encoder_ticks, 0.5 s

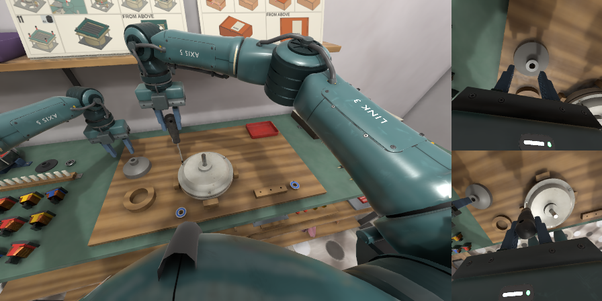R joints 103 -4 -93 56 -77 94 -116, 516 60 251, 0 0 -100, -6 -100 0, 33. L joints 87 37 -91 65 -91 86 -146, 584 273 120, 1 0 -100, 9 -100 0, 50. Torso joints 387. Base. Camera 109 -18 518, 70 -16 -70, -22 -98 0
3223,2007,993,2689,1170,3122,725,33,3037,2467,1010,2791,1013,3022,383,50,387,0,0,2048

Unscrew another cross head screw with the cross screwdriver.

3256,2007,937,2695,1231,3094,1461,24,3039,2468,1010,2792,1013,3023,383,50,386,0,0,2048
